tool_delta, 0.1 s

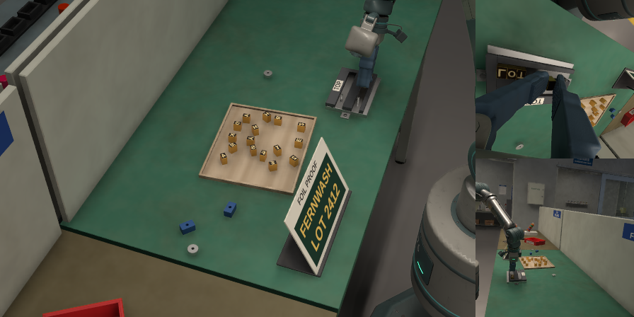R 297 1163 1452, -14 90 -40, -32 -43 -85, 12. Base. Camera 1225, -2 70 71, 100 3 0

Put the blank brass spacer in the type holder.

R501499501500499502495 B500500500
